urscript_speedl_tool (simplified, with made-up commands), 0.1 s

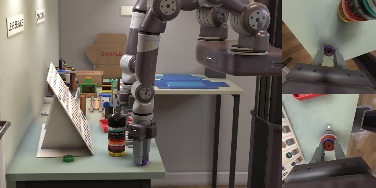R -29 468 1666, 1 100 1, 96 -1 27, 32. L 11 523 1451, 0 100 0, 54 0 84, 33. Base. Camera 542, 0 21 98, 100 -2 0

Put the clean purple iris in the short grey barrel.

right: speedl(in_tool([-0.001, -0.001, -0.040, 0.00, 0.00, 0.00]), a=5)
right: rq_move(193)
left: speedl(in_tool([0.000, -0.002, -0.089, 0.00, 0.00, 0.00]), a=5)
left: rq_move(176)
set_base([0.000, 0.000, 0.00])
